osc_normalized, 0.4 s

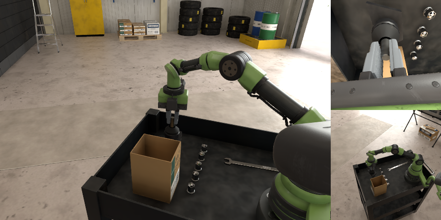R 420 -75 1032, 0 0 -100, -92 -40 0, 14. Camera 88 532 1445, 45 -75 -48, -85 -52 2

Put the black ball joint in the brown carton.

[-0.041, 0.141, 0.378, 0.002, 0.002, 0.463, 1.00]
